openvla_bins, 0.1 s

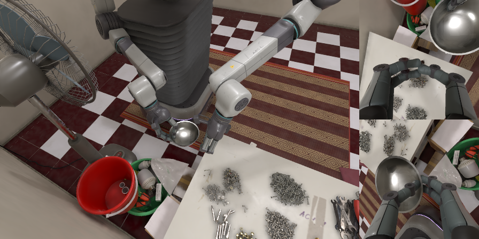R -32 70 759, 44 74 51, -90 36 25, 0, tips 0 -5 144, 12 7 146, -12 9 146. L 91 103 675, -27 72 64, 18 -62 77, 0, tips 0 7 129, 12 -5 130, -12 -3 130. Camera 788, -6 -59 -81

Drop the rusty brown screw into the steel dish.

128 128 128 128 128 128 0 128 128 128 128 128 128 128 128 128 119 119 134 128 113 121 0 128 128 128 128 128 128 128 128 128
